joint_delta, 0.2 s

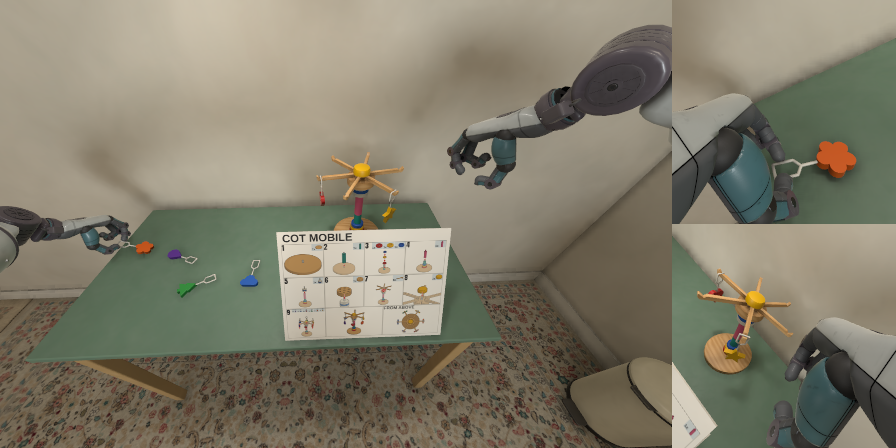R joints 139 76 -98 119 85 -62 23, 663 -328 365, 0 0 -100, 92 39 0, 17, tips 24 32 133, 26 84 135, 9 54 93. L joints 92 61 -78 37 129 -47 -44, 802 750 32, 3 -22 -98, -100 5 -4, 8, tips 24 -36 133, 26 -76 136, 9 -54 85. Torso joints 408. Base. Head -2 43. Camera 229 -3 643, 73 -3 -69, -4 -100 0

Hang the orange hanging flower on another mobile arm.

R500500500500500500500501t500500500i500500500m500500500 L543542473581466496549492t500497499i500503499m500500499 B500500500
